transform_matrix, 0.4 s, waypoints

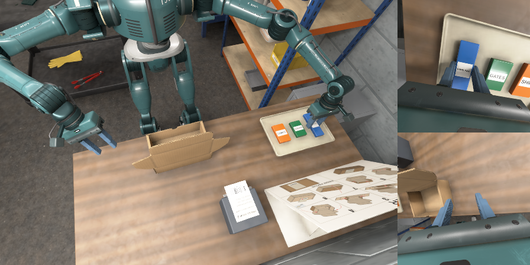R 512 -243 995, 38 33 -87, 0 -94 -35, 50. L 568 560 868, 15 0 -99, 0 -100 0, 35. Base. Camera 841 -37 1623, -43 14 -89, 27 96 2
right matrix: 0.927 0.001 0.375 0.512 -0.130 -0.937 0.325 -0.243 0.352 -0.351 -0.868 0.995; gripper: 0.050
left matrix: 0.989 0.002 0.146 0.568 0.002 -1.000 0.004 0.560 0.146 -0.003 -0.989 0.868; gripper: 0.035
base: 0.000 0.000 0.000

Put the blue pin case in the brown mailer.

right matrix: 0.927 0.002 0.376 0.512 -0.130 -0.936 0.326 -0.243 0.352 -0.351 -0.868 0.996
left matrix: 0.989 0.002 0.147 0.566 0.002 -1.000 0.004 0.550 0.147 -0.003 -0.989 0.942; gripper: 0.026
